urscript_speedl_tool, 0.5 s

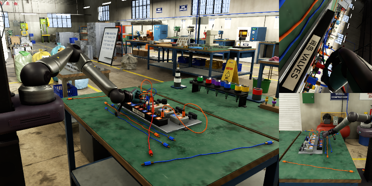R 39 421 1294, 91 33 25, -26 -1 97, 0, tips 17 39 106, 19 55 109, 6 45 63, -10 43 55, -22 42 51. Base. Camera 510, 0 27 96, 100 0 0

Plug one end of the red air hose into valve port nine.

speedl(in_tool([0.019, -0.003, 0.004, 0.00, 0.00, 0.00]), a=5)
rq_move(255)
set_thumb([0.000, 0.000, 0.000])
set_index([0.000, 0.000, 0.000])
set_middle([0.000, 0.000, 0.000])
set_ring([0.000, 0.000, 0.000])
set_little([0.000, 0.000, 0.000])
set_base([0.000, 0.000, 0.000])
